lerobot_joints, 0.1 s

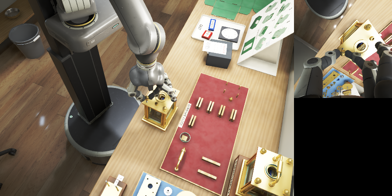R joints 25 18 20 126 -21 43 -64, 473 -53 183, 0 0 -100, 59 81 0, 10, tips 0 -19 176, 30 95 177, 0 15 178, -30 94 176. Torso joints 872. Base. Camera 799 -410 885, -38 41 -83, 75 66 -1
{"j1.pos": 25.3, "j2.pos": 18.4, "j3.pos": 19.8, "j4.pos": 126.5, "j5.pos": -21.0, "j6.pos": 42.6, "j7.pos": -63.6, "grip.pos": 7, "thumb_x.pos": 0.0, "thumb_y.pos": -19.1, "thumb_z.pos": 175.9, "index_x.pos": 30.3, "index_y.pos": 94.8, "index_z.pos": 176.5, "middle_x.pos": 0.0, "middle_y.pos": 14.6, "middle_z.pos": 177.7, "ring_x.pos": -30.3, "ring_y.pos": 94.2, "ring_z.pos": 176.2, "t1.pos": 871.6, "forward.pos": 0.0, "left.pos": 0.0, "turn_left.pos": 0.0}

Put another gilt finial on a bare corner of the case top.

{"j1.pos": 25.1, "j2.pos": 18.5, "j3.pos": 19.6, "j4.pos": 126.8, "j5.pos": -21.2, "j6.pos": 42.0, "j7.pos": -63.0, "grip.pos": 0, "thumb_x.pos": 0.0, "thumb_y.pos": -11.2, "thumb_z.pos": 173.1, "index_x.pos": 30.3, "index_y.pos": 95.0, "index_z.pos": 175.9, "middle_x.pos": 0.0, "middle_y.pos": 4.2, "middle_z.pos": 173.7, "ring_x.pos": -30.3, "ring_y.pos": 94.3, "ring_z.pos": 176.1, "t1.pos": 871.6, "forward.pos": -0.1, "left.pos": 0.0, "turn_left.pos": 0.0}
